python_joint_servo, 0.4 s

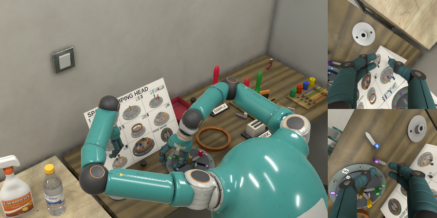R joints 119 26 -66 115 80 -89 74, 360 127 898, 18 24 -95, 73 61 30, 27, tips 0 -22 146, 12 21 147, -12 22 147. L joints 114 91 -68 108 -79 94 76, 504 319 959, 12 3 -99, 85 51 11, 26, tips 0 22 145, 12 -21 147, -12 -22 146. Torso joints 363. Base. Camera -616 921 2172, 62 -48 -63, -60 -80 2
right.servo_j([2.074, 0.461, -1.149, 2.010, 1.396, -1.557, 1.286])
right.gripper.move(0.027)
right.move_thumb(0.000, -0.022, 0.146)
right.move_index(0.012, 0.021, 0.147)
right.move_middle(-0.012, 0.022, 0.147)
left.servo_j([1.994, 1.580, -1.180, 1.884, -1.387, 1.646, 1.325])
left.gripper.move(0.026)
left.move_thumb(0.000, 0.022, 0.145)
left.move_index(0.012, -0.021, 0.147)
left.move_middle(-0.012, -0.022, 0.146)
torso.move(0.363)
base.move(0.000, 0.000, 0.000)

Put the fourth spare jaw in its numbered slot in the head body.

right.servo_j([2.088, 0.281, -1.175, 1.910, 1.347, -1.604, 1.764])
right.move_index(0.012, 0.022, 0.147)
right.move_middle(-0.012, 0.021, 0.147)
left.move_thumb(0.000, 0.023, 0.145)
